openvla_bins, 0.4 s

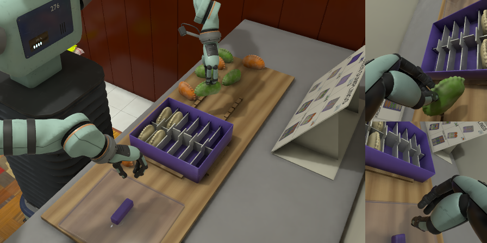R -129 127 908, -1 73 69, 94 -22 24, 15, tips 13 26 105, 18 53 106, 3 53 105. L 81 -129 1143, -1 73 69, -23 -67 71, 1, tips 13 -32 104, 18 -46 105, 4 -46 106. Base. Camera 842, 1 -73 -68

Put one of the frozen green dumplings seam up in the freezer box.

128 128 128 128 128 128 46 128 128 128 128 128 128 128 128 128 107 145 108 128 86 90 0 128 128 128 128 128 128 128 128 128 128 128 128
